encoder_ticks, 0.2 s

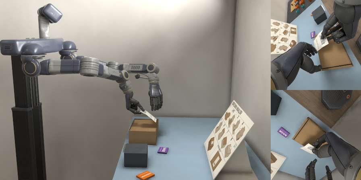R joints -4 90 -108 63 76 -64 -110, 603 62 1023, 86 7 -50, -50 -4 -86, 0, tips 16 41 124, 25 51 125, 7 52 125, -10 43 56, -22 42 51. L joints 16 77 -66 34 84 -78 -58, 653 147 1031, -7 19 -98, -32 92 21, 50, tips 15 -15 124, 21 -80 126, 4 -79 125, -13 -80 122, -27 -82 109. Torso joints 691. Base. Camera 918 -1586 1486, -21 96 -20, 98 21 -1
1999,3066,818,2768,2908,1320,797,0,16,41,124,25,51,125,7,52,125,-10,43,56,-22,42,51,2232,2929,1298,2435,3005,1156,1387,50,15,-15,124,21,-80,126,4,-79,125,-13,-80,122,-27,-82,109,691,0,0,2048

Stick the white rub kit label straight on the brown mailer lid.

2003,3067,819,2771,2908,1320,796,0,17,57,117,22,43,122,5,45,121,-10,43,56,-22,42,51,2232,2929,1298,2437,3004,1156,1389,50,15,-15,124,21,-80,126,4,-79,125,-13,-80,122,-27,-82,109,691,0,0,2048
